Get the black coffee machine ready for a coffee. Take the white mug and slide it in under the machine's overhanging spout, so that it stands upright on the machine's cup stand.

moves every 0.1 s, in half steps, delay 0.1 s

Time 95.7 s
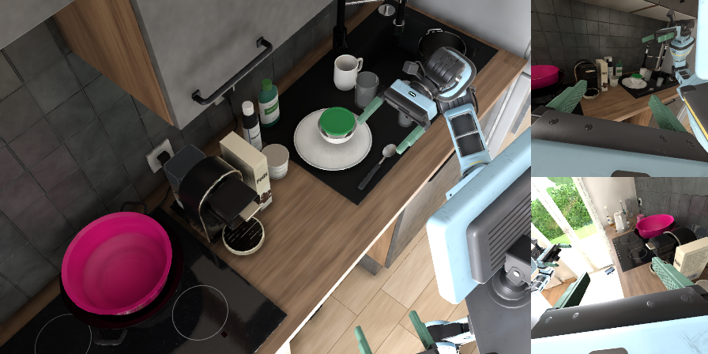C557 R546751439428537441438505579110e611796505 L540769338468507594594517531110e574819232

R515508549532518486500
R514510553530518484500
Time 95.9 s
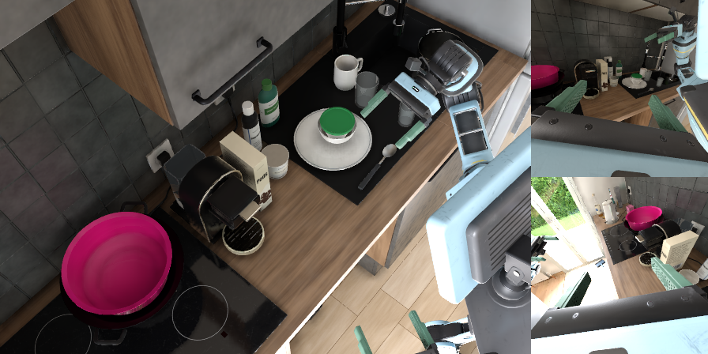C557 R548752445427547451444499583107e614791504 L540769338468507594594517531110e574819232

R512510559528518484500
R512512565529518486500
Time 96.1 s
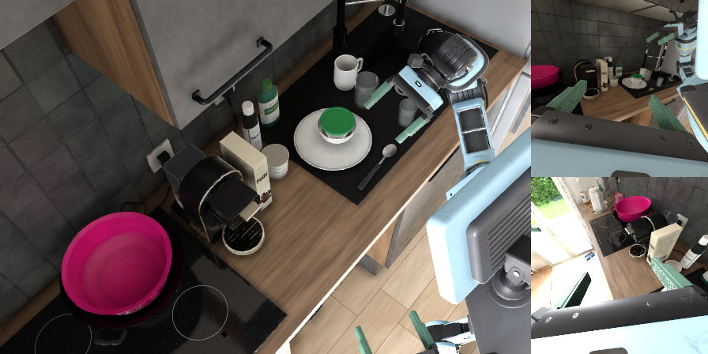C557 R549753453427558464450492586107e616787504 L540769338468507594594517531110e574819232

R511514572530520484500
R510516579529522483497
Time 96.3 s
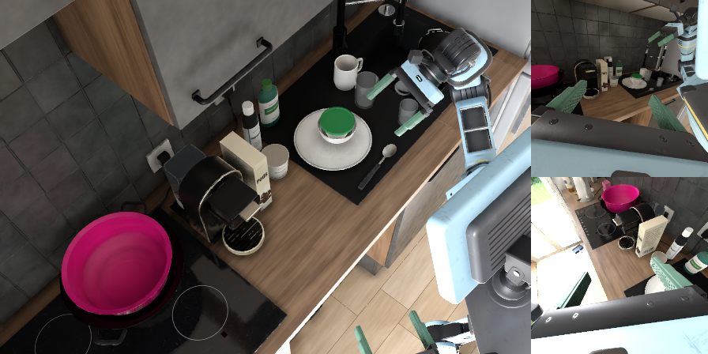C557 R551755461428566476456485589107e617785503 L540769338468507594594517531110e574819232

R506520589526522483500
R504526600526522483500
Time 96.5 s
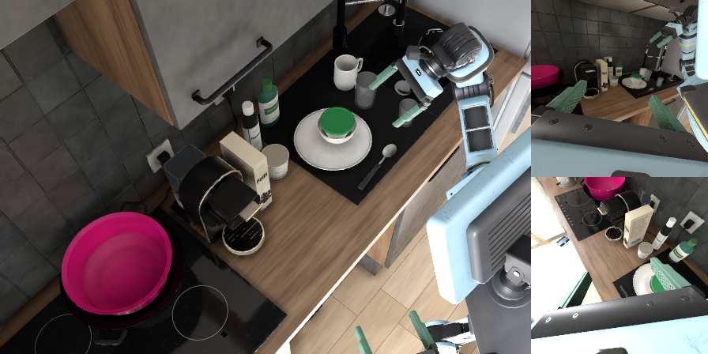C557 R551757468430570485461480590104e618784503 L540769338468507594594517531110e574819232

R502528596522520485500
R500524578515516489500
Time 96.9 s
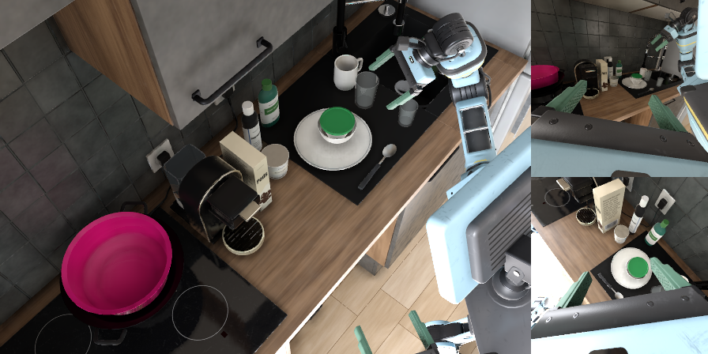C557 R552762485437577502469473591104e617788504 L540769338468507594594517531110e574819232

R496526577507514493500e521512503
R493532588505514491500e516518503
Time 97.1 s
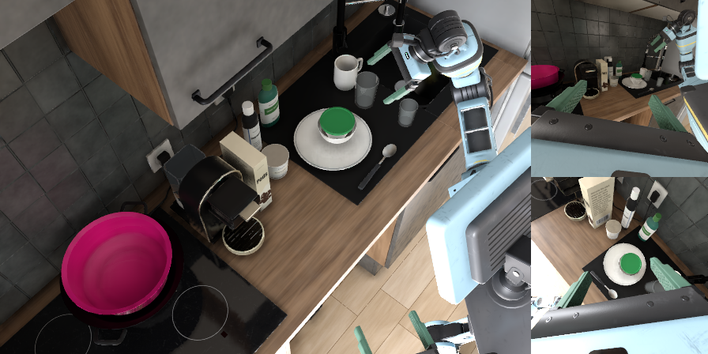C557 R551764493439579507473471592101e619789504 L540769338468507594594517531110e575819232

R489540595502514491500e510524504
R485546597501514493500e531512501
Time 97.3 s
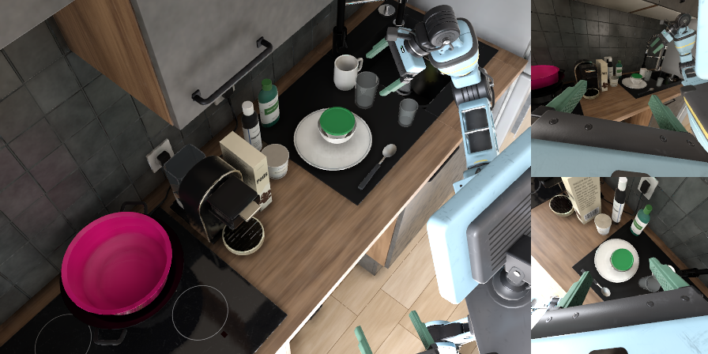C557 R551769504442581510476471593101e620791504 L540769338468507594594517531110e574819232

R485548597498514493500e552488496
R487550596497516494500e563472490
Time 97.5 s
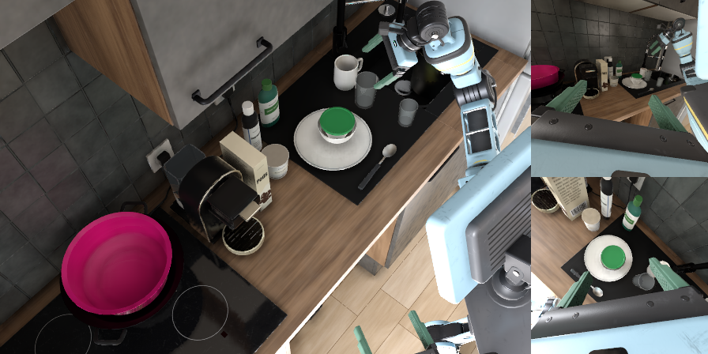C557 R549774514445582512480473594101e625790504 L540769338468507594594517531110e575819232

R485554594493516496500e536480492
R482556594491514498500
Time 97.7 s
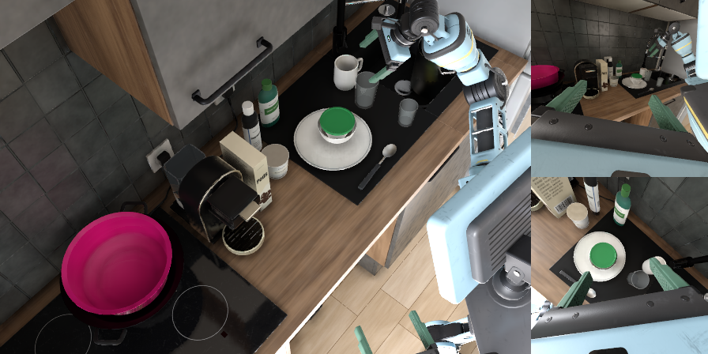C557 R548780524447584513485475596101e630788503 L540769338468507594594517531110e575819232

R481560593490514496500
R482562589487516496500
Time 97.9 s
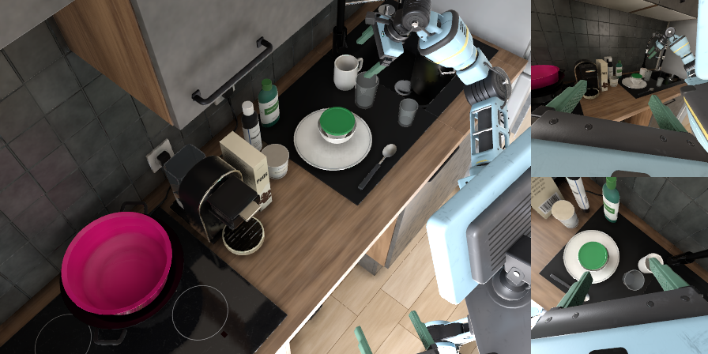C557 R546786534449585513490480597101e629789503 L540769338468507594594517531110e574819232

R483566584487518496500
R485568583487518496500
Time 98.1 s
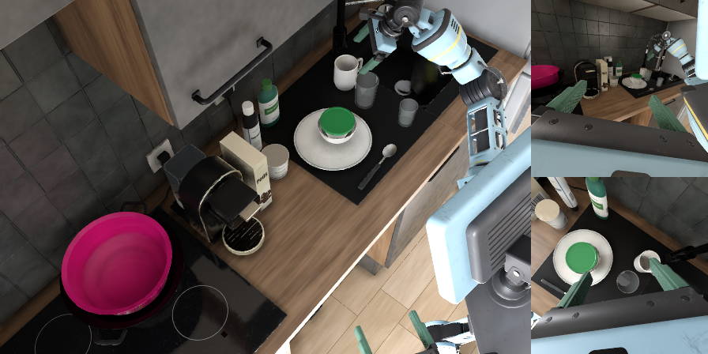C557 R545793543451586511496485599101e626790504 L540769338468507594594517531110e574819232

R487572580486520495500
R488578576485522492500
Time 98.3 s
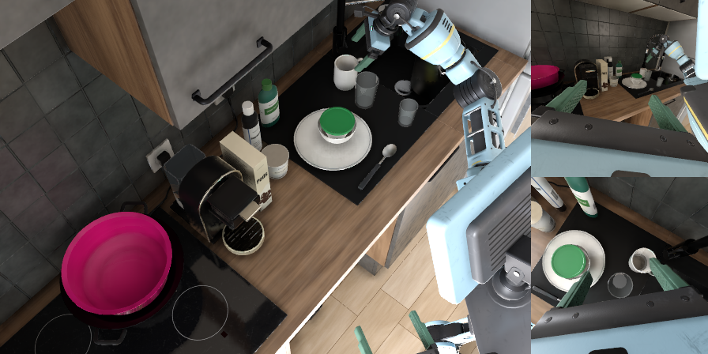C557 R544801552453588509503491600101e621792504 L540769338468507594594517531110e574819232

R494580570487522491500e432536504
R499578561488522489500e428544500
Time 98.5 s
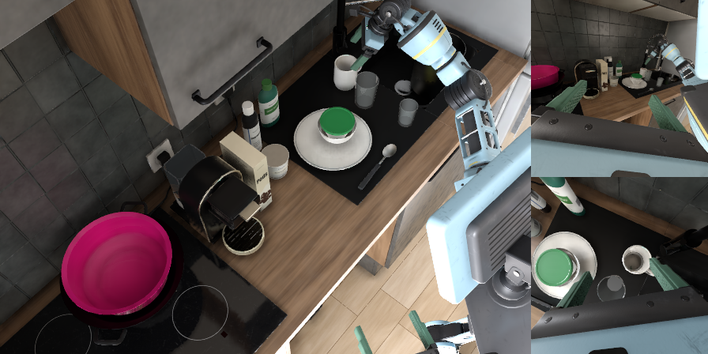C557 R544809560457590508510496599101e614795505 L540769338468507594594517531110e574819232

R501564544490520491500e439536496
R501550528494516492500e456524495
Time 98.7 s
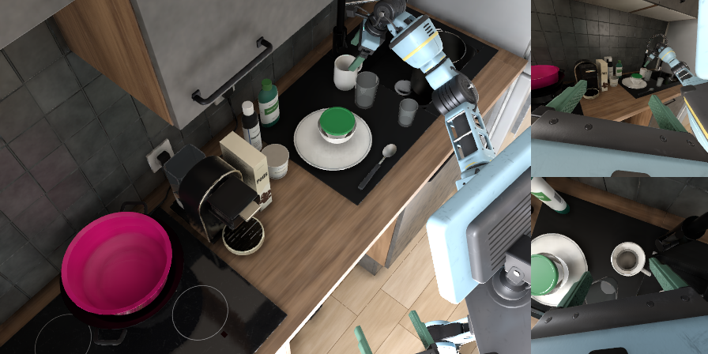C557 R544816565461592507518500598101e607799505 L540769338468507594594517531110e575819232

R502528515e477510498
R500510506500504497500
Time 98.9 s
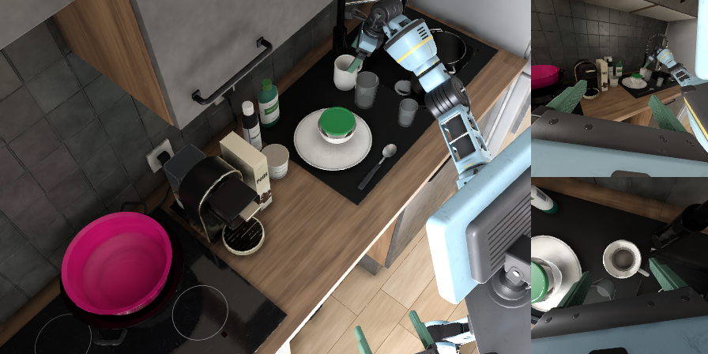C557 R544820567463593508521500598101e605801504 L540769338468507594594517531110e574819232

hold
R497500500500500500500
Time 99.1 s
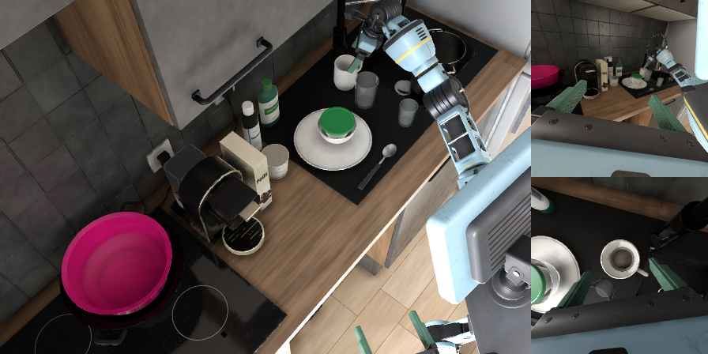C557 R544820567463593508522500598101e604801504 L540769338468507594594517531110e574819232

hold
R500500500
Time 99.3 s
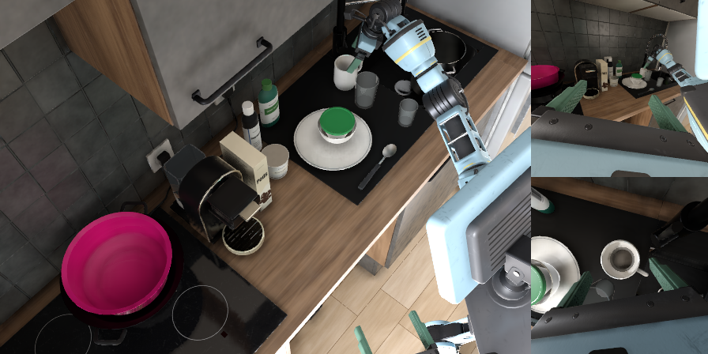C557 R544820567463593508521500598101e604801504 L540769338468507594594517531110e574819232

hold
hold
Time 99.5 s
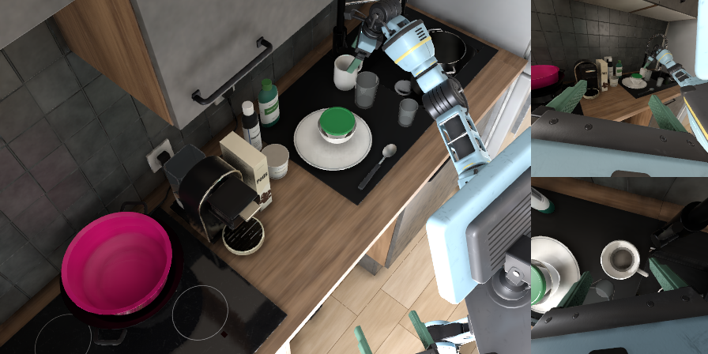C557 R544820567463593508521500598101e604801504 L540769338468507594594517531110e574819232

R492520503500504500500
R485542508500508500500
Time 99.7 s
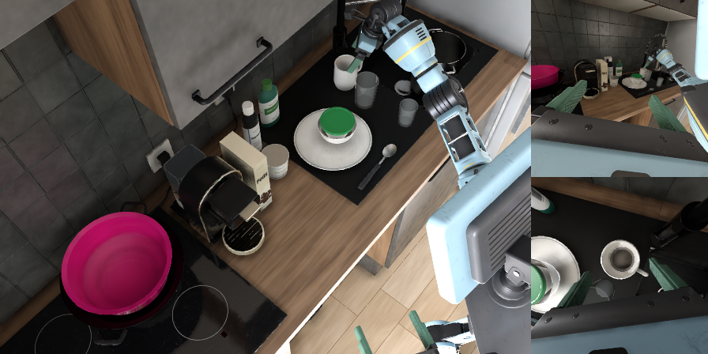C557 R544821567463593508522500597101e604801504 L540769338468507594594517531110e574819232

R481556510500508500500
R479558508
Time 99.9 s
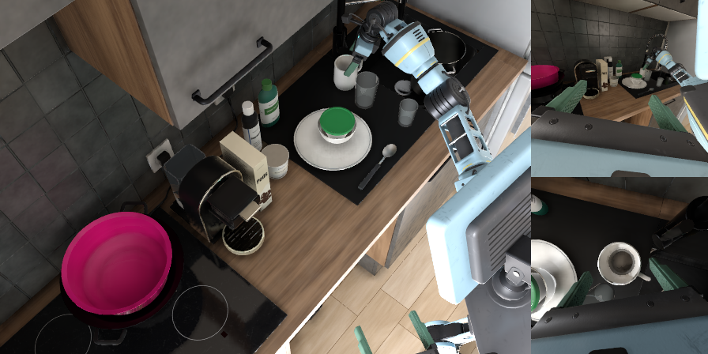C557 R542828568464593509525500597101e606801504 L540769338468507594594517531110e574819232

R479550505500502500500
R483538504
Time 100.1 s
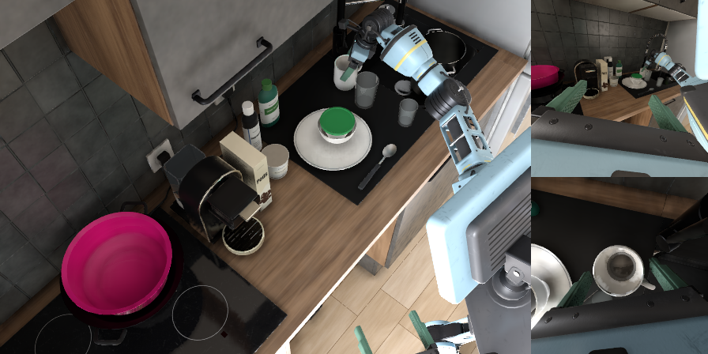C557 R540833569464593510526500596101e605802504 L540769338468507594594517531110e574819232

R490520502
R499506501
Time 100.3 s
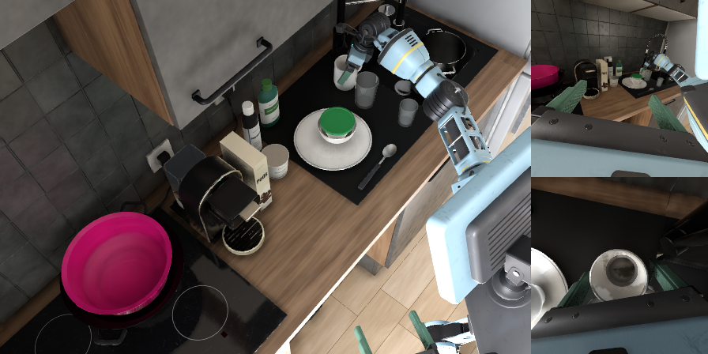C557 R538836569464593510526500596101e604803504 L540769338468507594594517531110e574819232

hold
hold
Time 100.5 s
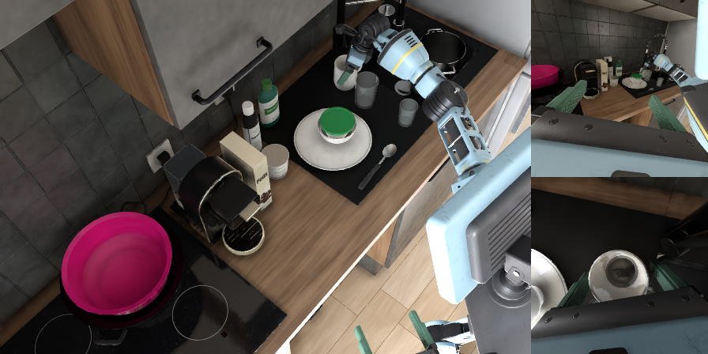C557 R539836569464593510526500596101e604803504 L540769338468507594594517531110e574819232

R500500500500500500460
R500500500500500500460
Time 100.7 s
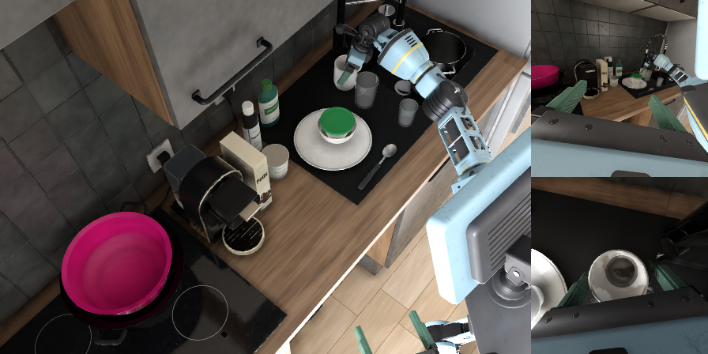C557 R539836569464593510526500596089e604803504 L540769338468507594594517531110e574819232

R500500500500500500460
R499500499500500500460
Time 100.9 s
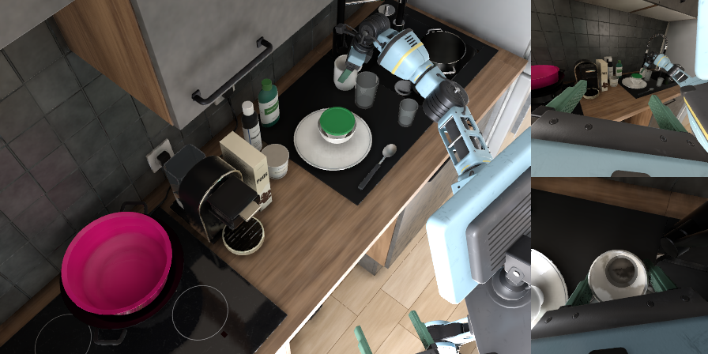C557 R539836569464593510526500596078e604803504 L540769338468507594594517531110e574819232

R500502500500500500490
R500500500500500500490
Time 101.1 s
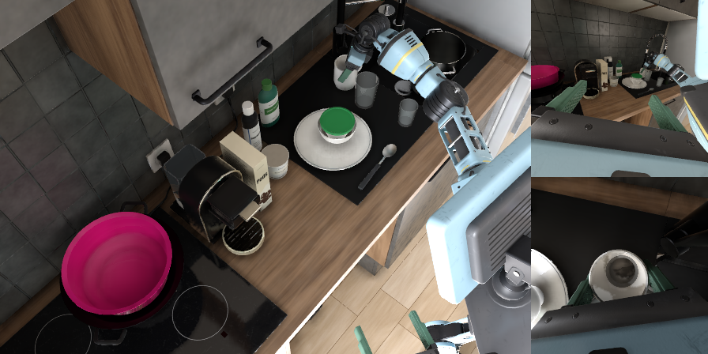C557 R538836569464593510526500596078e605802504 L540769338468507594594517531110e574819232

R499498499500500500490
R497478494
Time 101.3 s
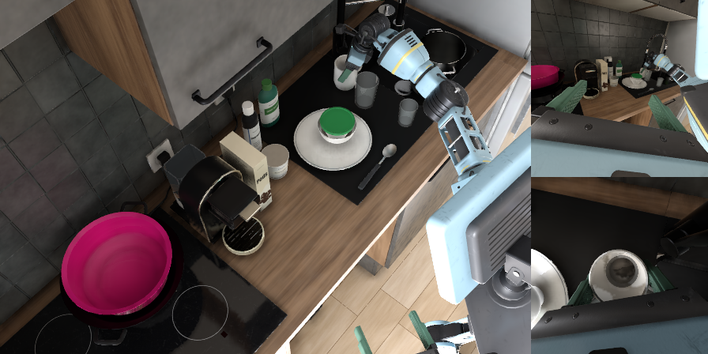C557 R538836569464593510526500596078e605803504 L540769338468507594594517531110e574819232

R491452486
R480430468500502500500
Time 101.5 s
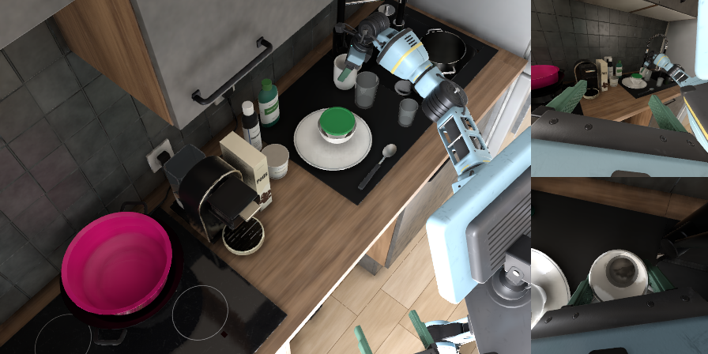C557 R537831568464593510526500596079e603803504 L540769338468507594594517531110e574819232

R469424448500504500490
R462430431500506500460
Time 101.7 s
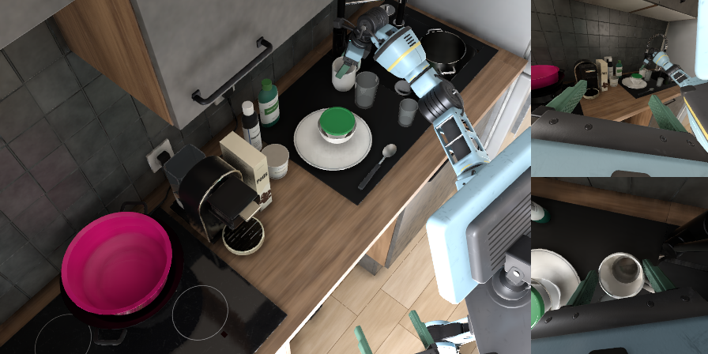C557 R534823563464593510528500596080e601803504 L540769338468507594594517531110e574819232

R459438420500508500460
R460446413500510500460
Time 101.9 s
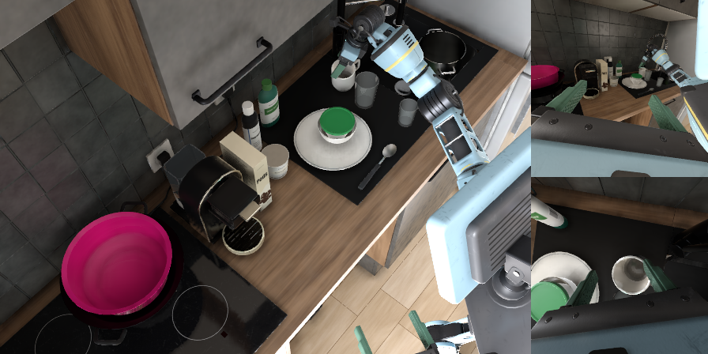C557 R530816554464593512531500595081e600803503 L540769338468507594594517531110e574819232

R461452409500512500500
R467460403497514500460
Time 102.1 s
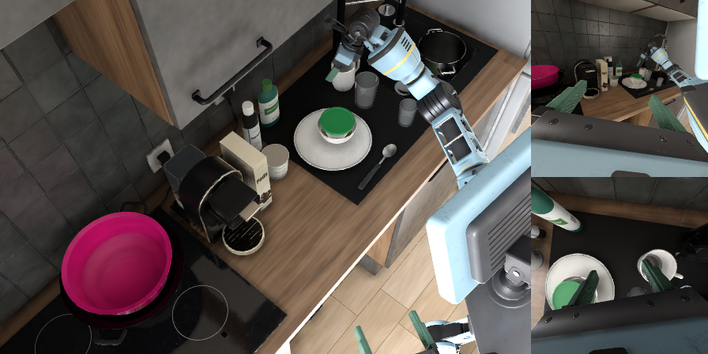C557 R526811544465593514535499594063e599803503 L540769338468507594594517531110e574819232

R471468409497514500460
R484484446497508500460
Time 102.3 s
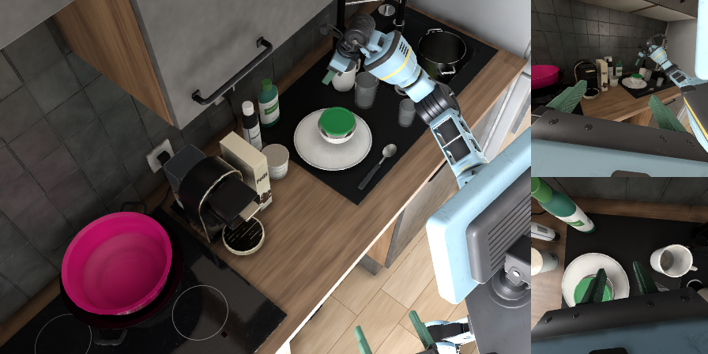C557 R522807534465593515540500592034e597804503 L540769338468507594594517531110e574819232

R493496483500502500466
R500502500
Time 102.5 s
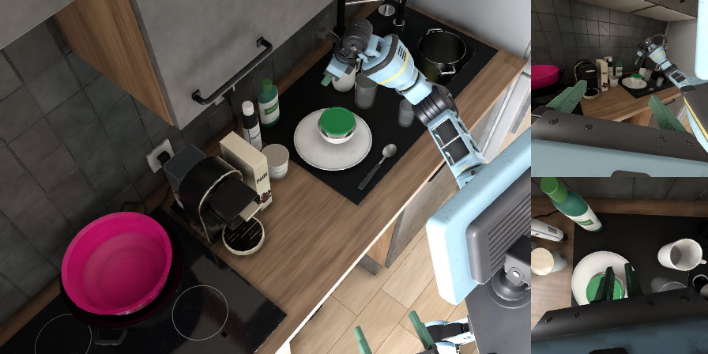C557 R522806532466593516541499591000e597804503 L540769338468507594594517531110e574819232

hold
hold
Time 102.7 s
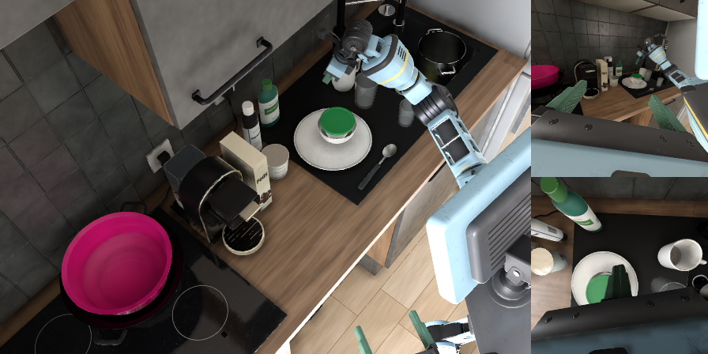C557 R522806532466593516541500591000e597804503 L540769338468507594594517531110e574819232

R512506519500498500540
R528512541500496500540
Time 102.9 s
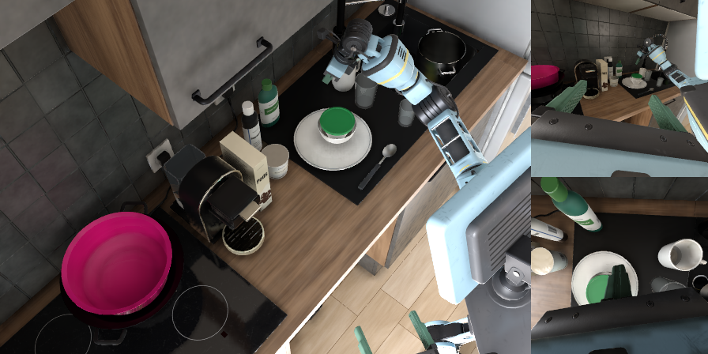C557 R522807533466593516540499591000e598804503 L540769338468507594594517531110e574819232

R541516559500492500540
R546518566500490500540
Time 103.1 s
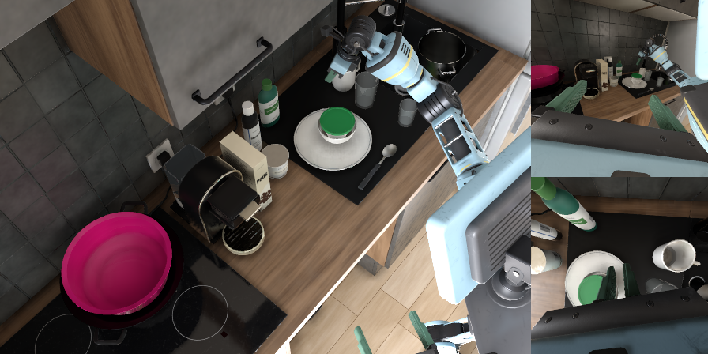C557 R527809540465593515538500593029e603802504 L540769338468507594594517531110e574819232

R548520570500492500540
R546520571500492500540
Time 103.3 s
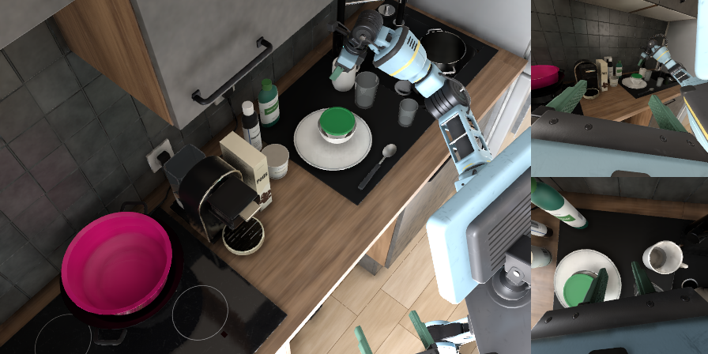C557 R532811547465593513535500594057e608799505 L540769338468507594594517531110e574819232

R546520571500492500540
R546522568500492500528
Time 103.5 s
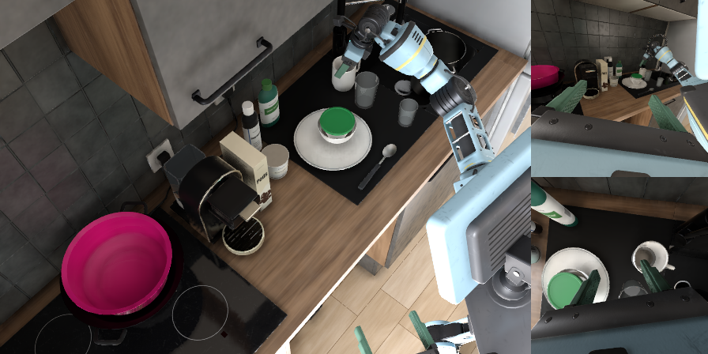C557 R537813555464593512532500595086e609798505 L540769338468507594594517531110e574819232

R537532563500492500500
R526542555500494500500
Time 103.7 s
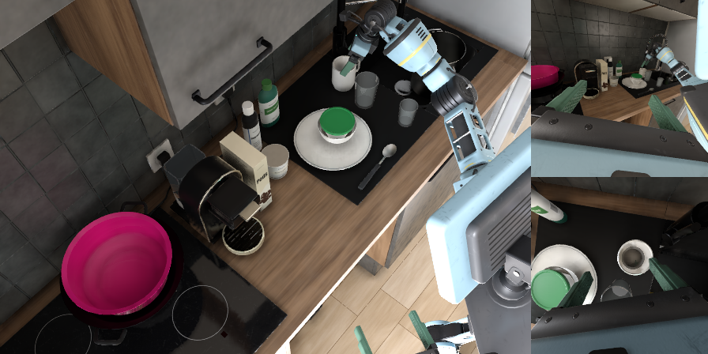C557 R542816562464593510529500596100e609798505 L540769338468507594594517531110e574819232

R503552538501496499500
R488556522
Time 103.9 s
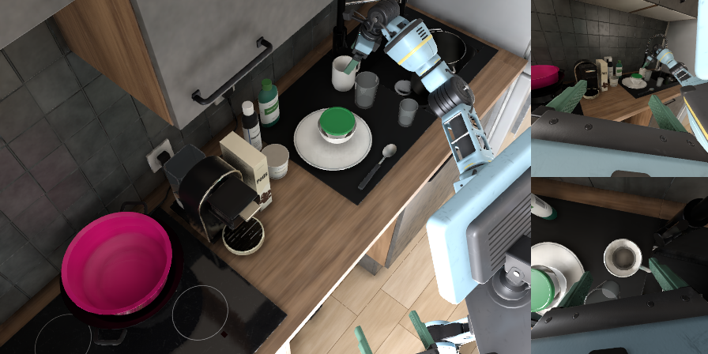C557 R543822566464593510527500596100e607800505 L540769338468507594594517531110e574819232

R479560511
R481556510
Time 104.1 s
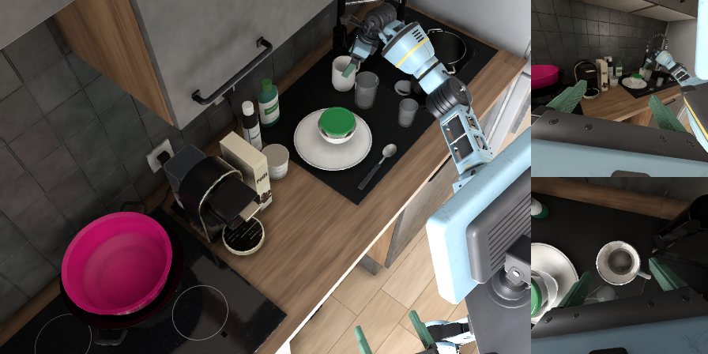C557 R541828567464593510527500596100e606801505 L540769338468507594594517531110e574819232

R481550507
R482542505
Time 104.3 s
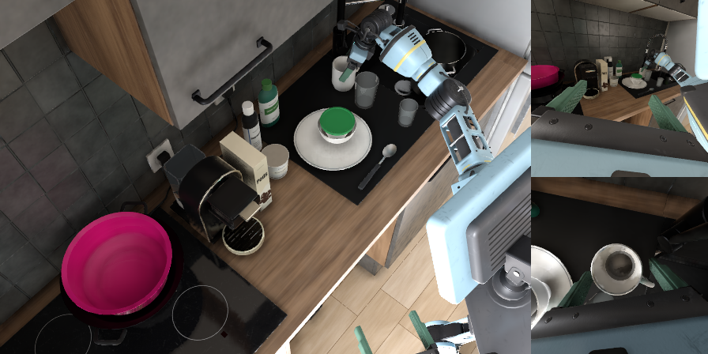C557 R539834568464593510527500596100e605802504 L540769338468507594594517531110e574819232

R490524502
hold
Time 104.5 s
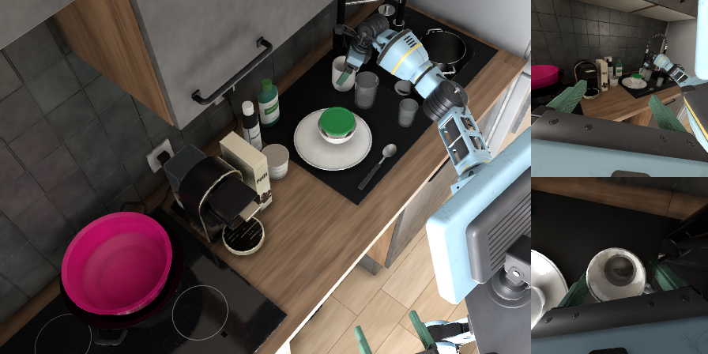C557 R537837568464593510527500596100e604803504 L540769338468507594594517531110e574819232

R500498500
hold
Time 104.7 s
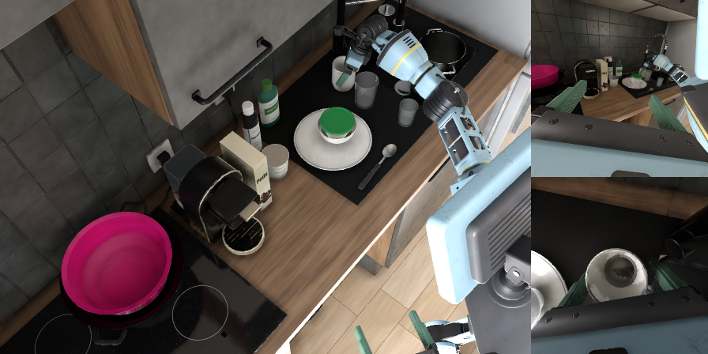C557 R537837568464593510527500596100e604803504 L540769338468507594594517531110e574819232

hold
R500500500500500500460
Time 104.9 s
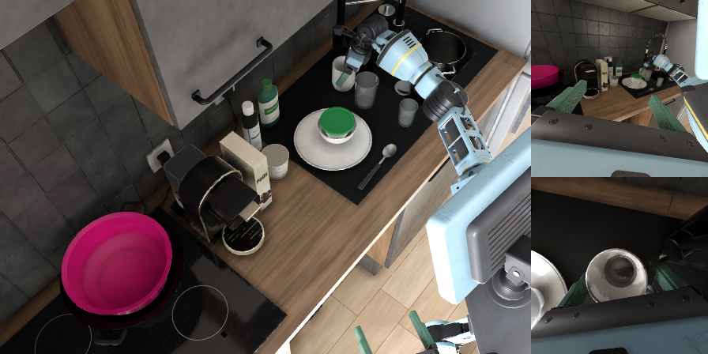C557 R537837568464593510527500596100e604803504 L540769338468507594594517531110e574819232

R500500500500500500460
R500500500500500500460
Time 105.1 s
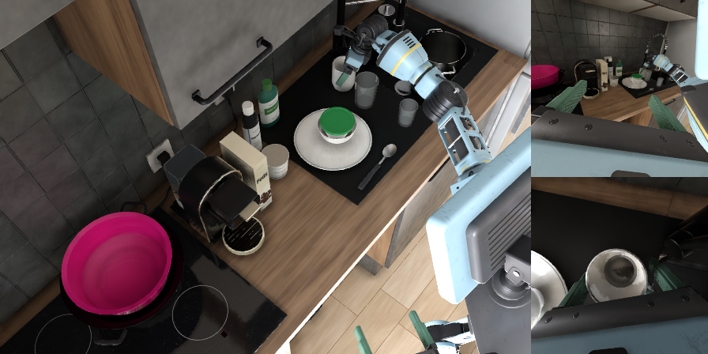C557 R537837568464593510527500596083e604803504 L540769338468507594594517531110e574819232

R500500500500500500460
R500500500500500500490
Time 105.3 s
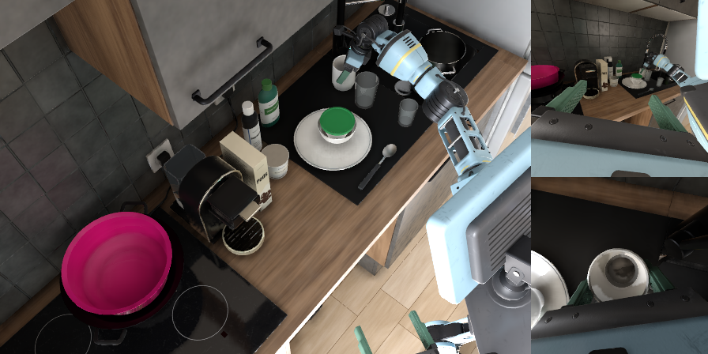C557 R537837568464593510527500596078e604803504 L540769338468507594594517531110e574819232

R500500500500500500490
R500498500500500500490
R500486500
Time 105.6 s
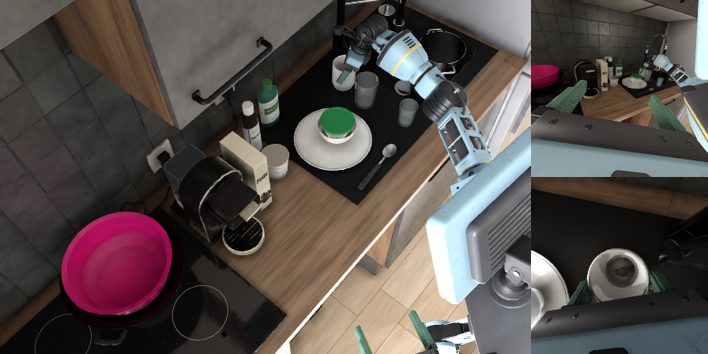C557 R537837568464593510527500596078e604803504 L540769338468507594594517531110e574819232

R500468497
R500454494
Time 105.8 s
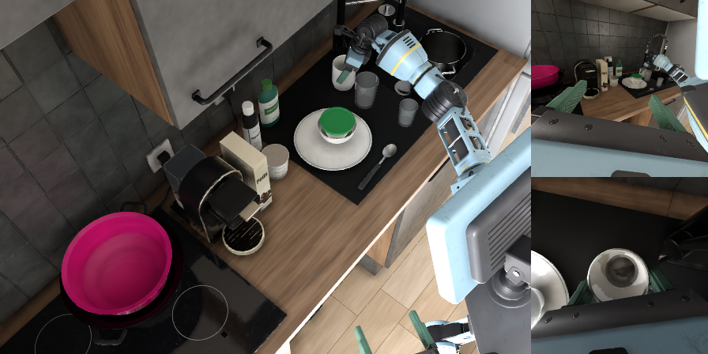C557 R537835568464593510527500596078e603803504 L540769338468507594594517531110e574819232

R501450496
R500458497
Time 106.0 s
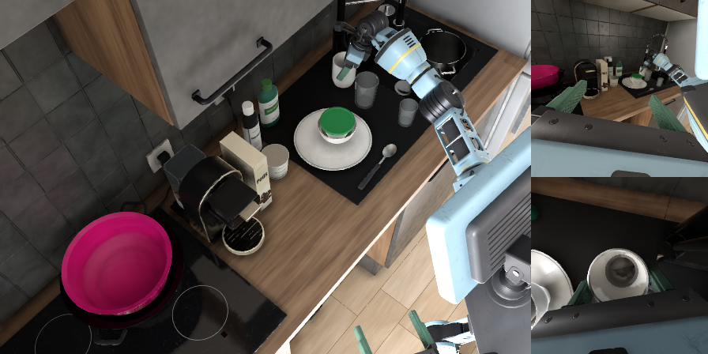C557 R537830568464593510527500596078e600803503 L540769338468507594594517531110e574819232

R500468497
R500482497
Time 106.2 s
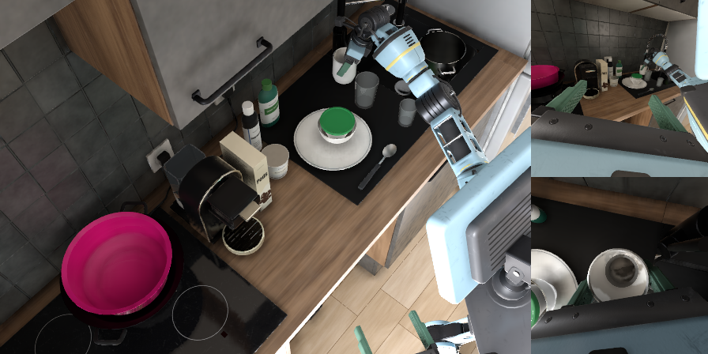C557 R537826568464593510527500596078e597803503 L540769338468507594594517531110e574819232

hold
hold
